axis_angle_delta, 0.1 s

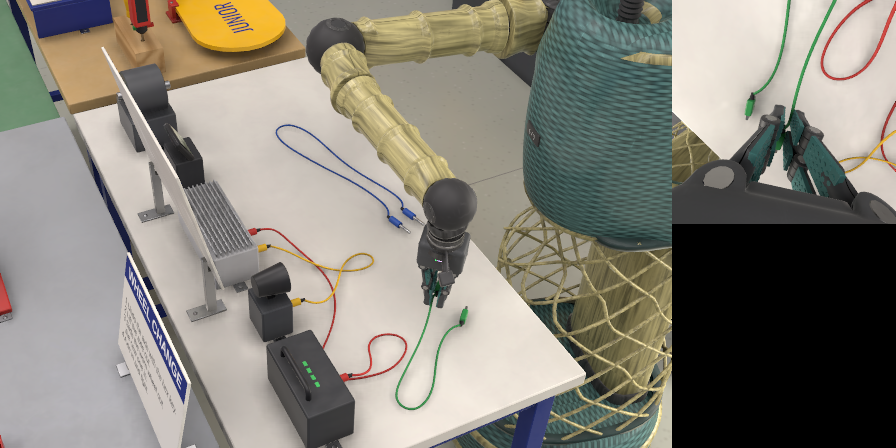R 494 303 71, -3 -11 -99, 86 -51 3, 10. Camera 966 1433 1313, -18 -72 -67, -97 23 2

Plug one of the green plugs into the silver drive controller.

position: 1.8 -3.7 2.4; rotation: 0.40 -0.85 0.34 12.0; gripper: 0.6
